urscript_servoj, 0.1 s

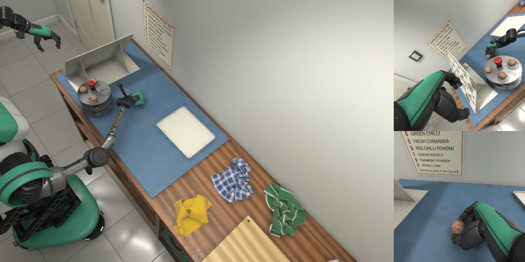R joints 77 3 -57 49 43 -47 62, 735 77 30, 9 58 -81, 99 -16 0, 17, tips 15 24 124, 15 69 125, 6 44 71, -10 40 63, -21 39 57. L joints 136 76 -81 102 97 -95 19, 453 350 349, 1 0 -100, -98 17 -1, 56, tips 15 -11 124, 24 -83 125, 7 -82 125, -10 -40 66, -22 -39 60. Torso joints 206. Base. Camera 226 -820 1354, 42 31 -85, 74 -65 13
servoj([1.3486, 0.0476, -1.0024, 0.8490, 0.7578, -0.8276, 1.0828]) # right
rq_move(209) # right
set_thumb([0.015, 0.024, 0.124]) # right
set_index([0.015, 0.069, 0.125]) # right
set_middle([0.006, 0.044, 0.071]) # right
set_ring([-0.010, 0.040, 0.063]) # right
set_little([-0.021, 0.039, 0.057]) # right
servoj([2.3791, 1.3327, -1.4185, 1.7822, 1.6947, -1.6606, 0.3235]) # left
rq_move(105) # left
set_thumb([0.015, -0.011, 0.124]) # left
set_index([0.024, -0.083, 0.125]) # left
set_middle([0.007, -0.082, 0.125]) # left
set_ring([-0.010, -0.040, 0.066]) # left
set_little([-0.022, -0.039, 0.060]) # left
set_torso([0.206])
set_base([0.000, 0.000, 0.0000])

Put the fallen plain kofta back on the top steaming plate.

servoj([1.3763, 0.0582, -1.0176, 0.8661, 0.7800, -0.8497, 1.0958]) # right
rq_move(249) # right
set_thumb([0.015, 0.034, 0.122]) # right
set_index([0.016, 0.059, 0.123]) # right
set_middle([0.006, 0.044, 0.069]) # right
set_ring([-0.010, 0.040, 0.061]) # right
set_little([-0.020, 0.039, 0.055]) # right
rq_move(106) # left
set_middle([0.007, -0.083, 0.125]) # left
set_little([-0.021, -0.039, 0.060]) # left
set_base([0.000, 0.000, 0.0001])
